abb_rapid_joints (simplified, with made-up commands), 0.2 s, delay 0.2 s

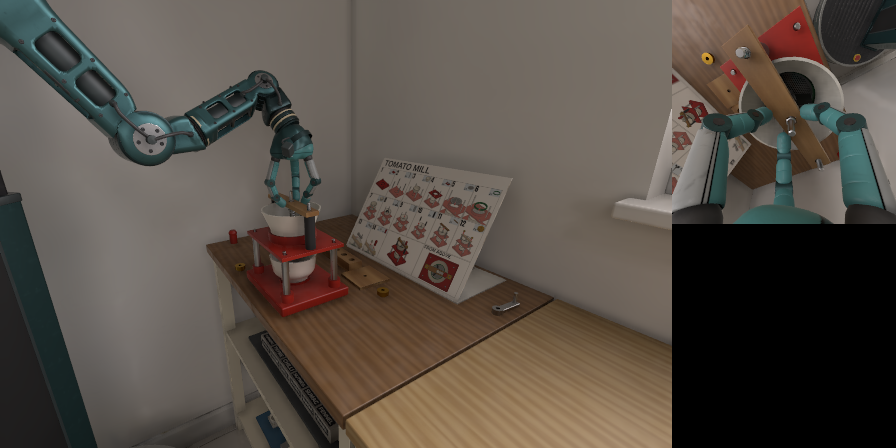R joints -57 29 87 -38 -98 -120, 395 353 223, 1 0 -100, -97 26 -1, 36, tips 0 -25 152, 27 15 153, -20 12 152. Torso joints 800. Base. Camera 662 -374 420, -22 92 -32, 97 23 -1
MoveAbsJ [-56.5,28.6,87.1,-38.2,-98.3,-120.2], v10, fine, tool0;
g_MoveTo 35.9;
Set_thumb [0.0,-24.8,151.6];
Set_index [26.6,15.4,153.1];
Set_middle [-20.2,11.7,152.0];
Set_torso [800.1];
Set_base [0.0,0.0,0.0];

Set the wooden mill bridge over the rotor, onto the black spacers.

MoveAbsJ [-56.5,28.5,87.1,-38.2,-98.2,-120.2], v10, fine, tool0;
g_MoveTo 59.5;
Set_thumb [0.0,-37.5,152.5];
Set_index [33.0,18.6,152.4];
Set_middle [-33.0,19.2,152.4];
